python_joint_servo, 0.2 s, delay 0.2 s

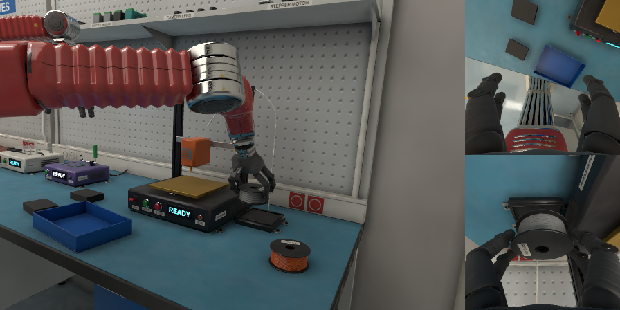R joints 107 64 -124 75 -94 45 121, 635 -576 970, 48 -14 -87, 27 96 0, 86, tips 19 -52 147, 18 50 146, -18 51 147, -18 -53 146. L joints 112 10 -87 84 -71 98 -14, 471 -30 1184, 0 0 -100, 0 -100 0, 126, tips 18 74 147, 18 -74 147, -18 -74 147, -18 74 147. Torso joints 474. Camera -307 -698 1226, 97 20 -15, 21 -98 6
right.servo_j([1.865, 1.120, -2.157, 1.303, -1.635, 0.790, 2.108])
right.gripper.move(0.086)
right.move_thumb(0.019, -0.052, 0.147)
right.move_index(0.018, 0.050, 0.146)
right.move_middle(-0.018, 0.051, 0.147)
right.move_ring(-0.018, -0.053, 0.146)
left.servo_j([1.963, 0.178, -1.523, 1.463, -1.233, 1.714, -0.252])
left.gripper.move(0.126)
left.move_thumb(0.018, 0.074, 0.147)
left.move_index(0.018, -0.074, 0.147)
left.move_middle(-0.018, -0.074, 0.147)
left.move_ring(-0.018, 0.074, 0.147)
torso.move(0.474)

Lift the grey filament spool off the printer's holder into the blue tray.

right.servo_j([1.977, 1.318, -2.088, 1.729, -1.850, 0.979, 2.287])
right.gripper.move(0.071)
right.move_thumb(0.018, -0.022, 0.144)
right.move_index(0.018, 0.006, 0.137)
right.move_middle(-0.018, 0.007, 0.138)
right.move_ring(-0.018, -0.008, 0.138)
left.servo_j([1.965, 0.179, -1.522, 1.463, -1.232, 1.715, -0.252])
torso.move(0.472)
